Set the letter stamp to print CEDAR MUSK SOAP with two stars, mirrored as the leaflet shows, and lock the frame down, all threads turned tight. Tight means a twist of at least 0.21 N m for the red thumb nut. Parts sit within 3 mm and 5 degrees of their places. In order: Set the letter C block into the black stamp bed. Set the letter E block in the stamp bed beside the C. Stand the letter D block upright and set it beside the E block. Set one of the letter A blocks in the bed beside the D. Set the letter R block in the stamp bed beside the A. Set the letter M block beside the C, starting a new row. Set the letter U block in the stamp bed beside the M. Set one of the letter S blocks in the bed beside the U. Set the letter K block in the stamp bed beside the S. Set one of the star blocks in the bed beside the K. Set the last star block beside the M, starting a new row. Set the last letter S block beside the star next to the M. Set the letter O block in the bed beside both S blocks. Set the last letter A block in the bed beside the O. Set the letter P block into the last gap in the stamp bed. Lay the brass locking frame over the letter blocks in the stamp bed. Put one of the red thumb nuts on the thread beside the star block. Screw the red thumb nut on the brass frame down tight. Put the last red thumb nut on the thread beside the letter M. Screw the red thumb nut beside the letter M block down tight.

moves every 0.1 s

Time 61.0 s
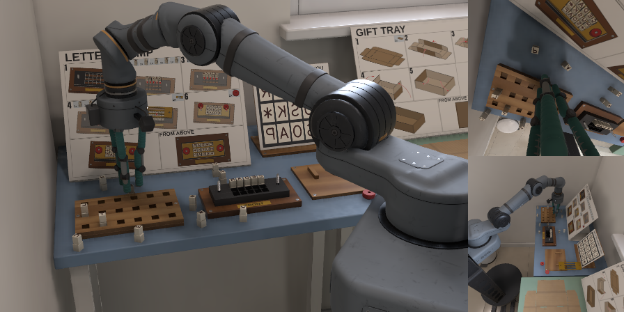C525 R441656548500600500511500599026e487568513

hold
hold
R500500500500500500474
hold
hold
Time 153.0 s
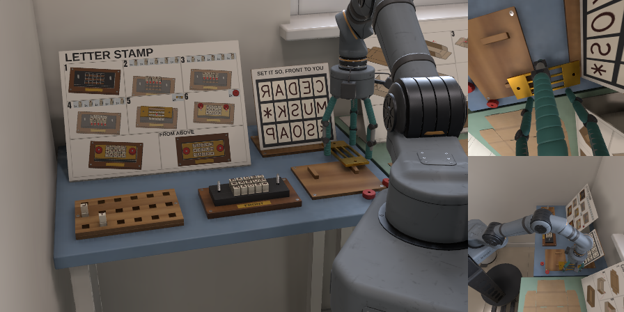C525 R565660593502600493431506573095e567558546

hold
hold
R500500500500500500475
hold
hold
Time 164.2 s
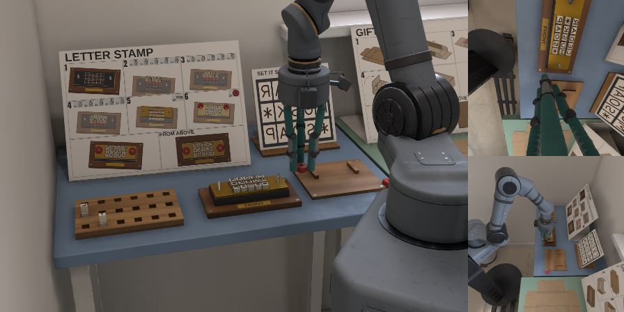C525 R528643542501600500408501539026e550526507

R437500498500461501500
R437500498500465501500
R439500498500469501500
R446501498501477501500
R457503498501485501500
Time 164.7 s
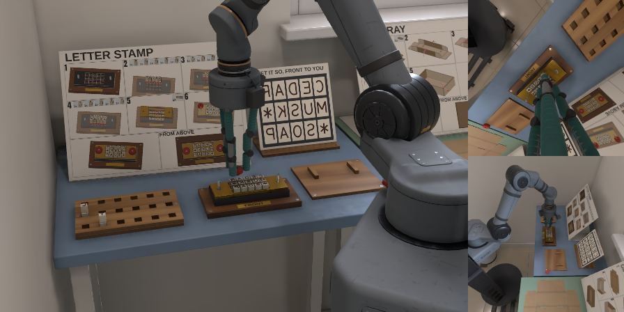C525 R495644540501600500402501478026e529532509

R475505499500492501500
R491505501
R499503501
hold
hold
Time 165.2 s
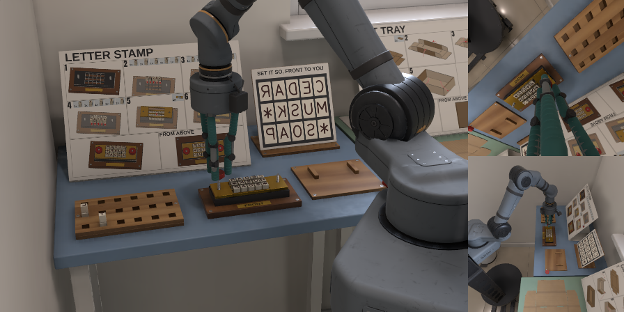C525 R488645540500600500404500472026e525535509

hold
R501501501
hold
R502502502
R501504502
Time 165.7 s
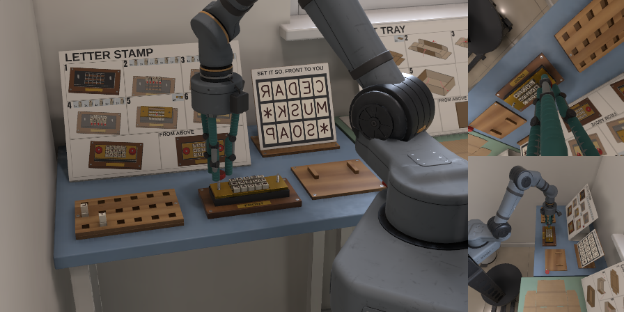C525 R489646540500600500404500472026e525535510

R501505501
R500505500
R500505500
R500506500
R500507501
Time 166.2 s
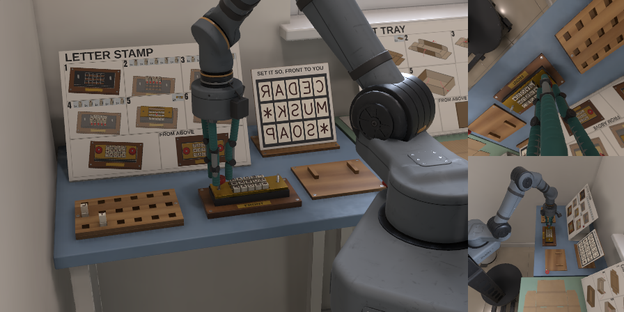C525 R489649540500600500404500472026e524536511

R501506500
R501505500
hold
hold
hold
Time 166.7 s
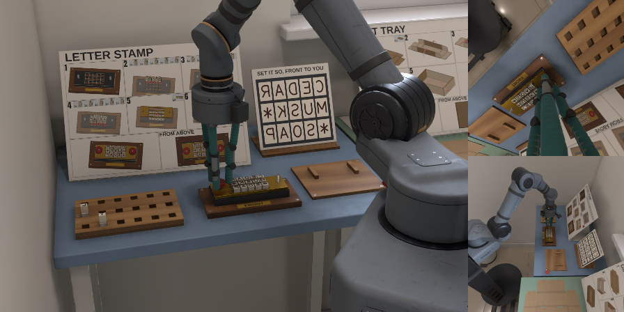C525 R489651540500600500404500472026e523537511

R501500501500511500500
R501500501500524500500
R501500501500539499500
R501500501500550499500
R501500501500555500500
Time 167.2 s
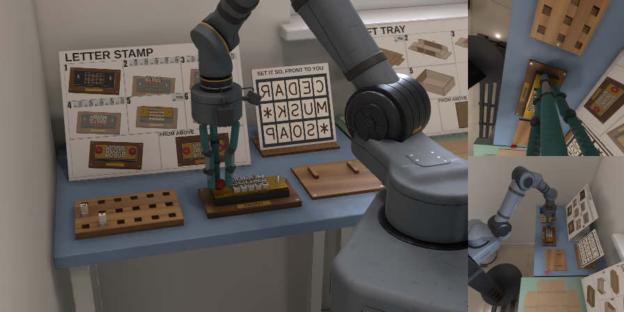C525 R489651540500600500406500535026e522537511

R501499501500556500500
R501500501500557500500
R501500501500557500500
R501500501500557500500
R501500501500557500500
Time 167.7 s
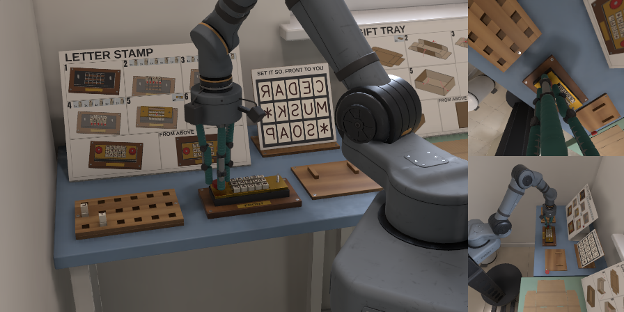C525 R489651540500600500484500599026e520536510

R501500501500556501500
R501500501500556501500
R501500501500557500500e500500501
R501500501500557500500
R501500501500556501500
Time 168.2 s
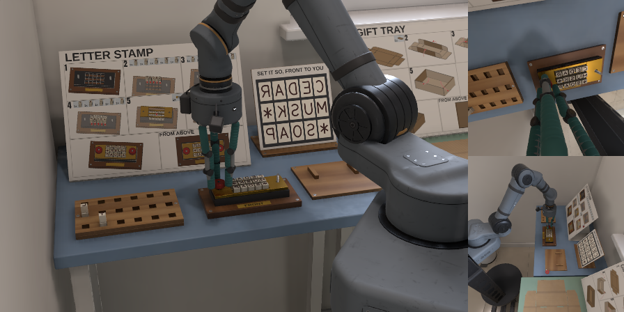C525 R489651540500600500578499562026e519535510

R501500501500556501500
R501500501500556501500
R501500501500557501500
R501500501500557500500
R501500501500556500500
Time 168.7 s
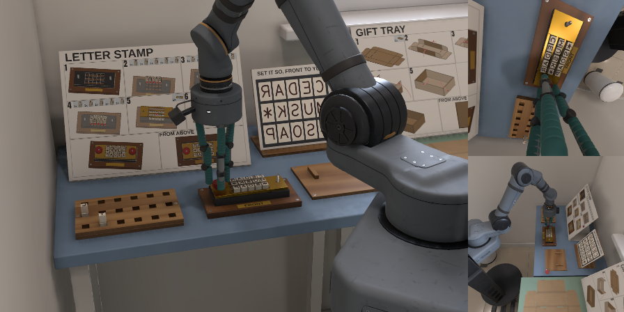C525 R489651540500600500593500462026e517534509

R501500501500556500500
R501500501500557500500
R501500501500557501500
R501500501500556501500
R501500501500556500500
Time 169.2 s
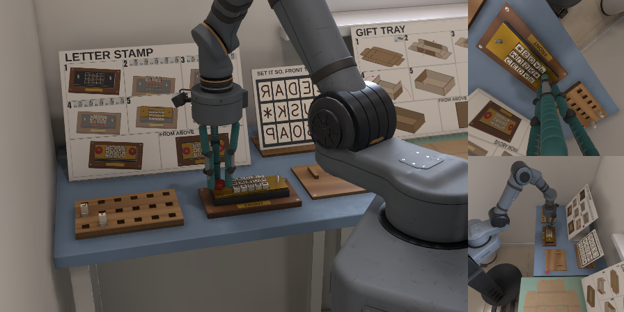C525 R489651540500600500513500401026e514534507

R501500501500556500500
R501500501500557500500
R501500501500553500500
R501500501500533500500
hold
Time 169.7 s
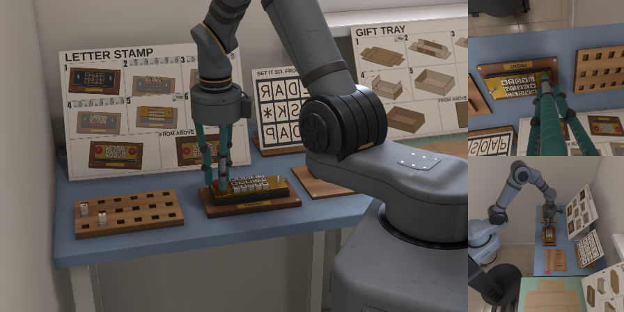C525 R489651540501600500436501423026e512535505

hold
R501500501500500500500
R501500501500498500514
R501499501500489500500
R501498501500476500500
R500498500500460500500
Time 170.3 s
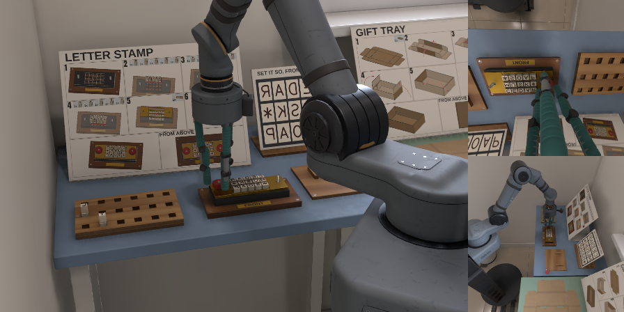C525 R489651541500600500450501413039e513534505

R500499499500447500500
R500500500500441500500
R500500500500440500500
R500500500500441500500
R500500500500441500500
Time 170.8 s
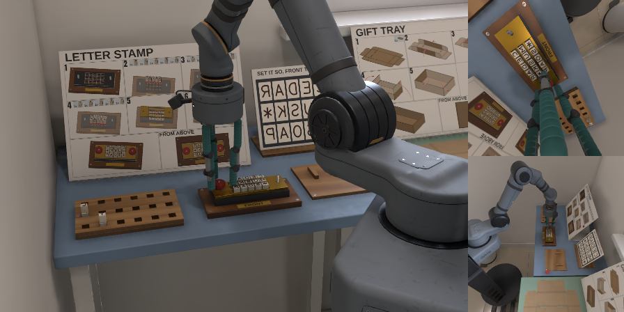C525 R489651540500600500542500409040e515534507

R500500500500440500500
R500500500500440500500e508501504
R500499500500441500500
R500499500500441500500
R499500500500441500500
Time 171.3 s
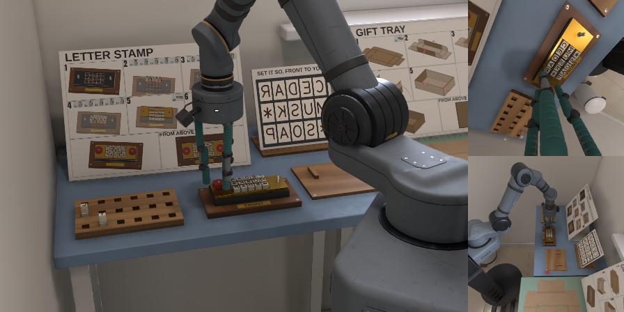C525 R489650540500600500600500498040e518534509

R500501500500440500500
R501500500500440500500
R500500500500441500500
R500500500500441499500
R500500500500440499500
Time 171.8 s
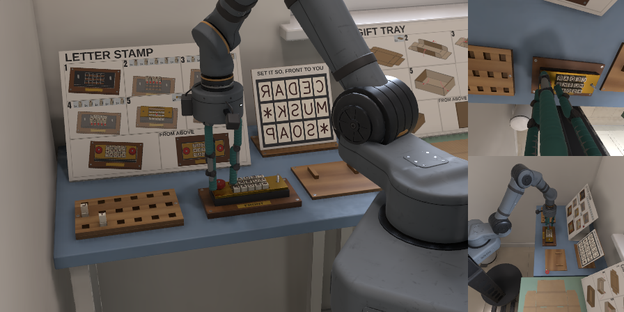C525 R489650540500600500535500594040e520535510

R500500500500440500500
R500500500500441500500
R500500500500441500500
R500500500500440500500
R500500500500440500500
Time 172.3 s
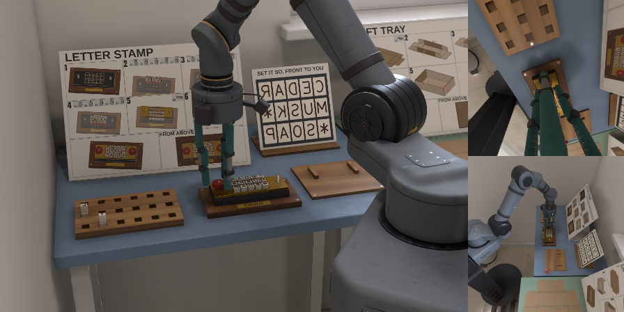C525 R489650540500600500431500572040e522536511

R500500500501441500500
R500500500501441500500
R500501500500444500500
R500501501500465500500
R500500500500488500500
